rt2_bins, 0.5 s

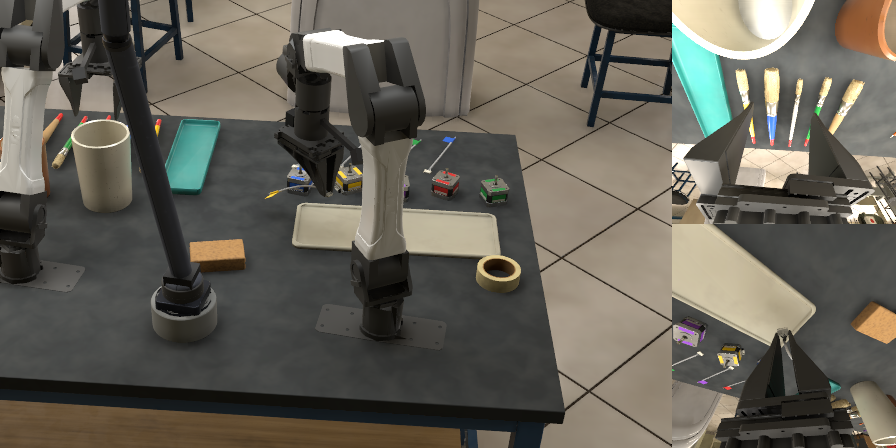R 272 -166 104, 2 3 -100, -83 56 0, 13. L 397 295 121, -2 -2 -100, -2 100 -2, 75. Camera -1174 -436 1050, 81 14 -57, 19 -98 3

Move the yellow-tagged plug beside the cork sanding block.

0 127 213 91 126 129 184 223 128 128 128 128 128 128 0
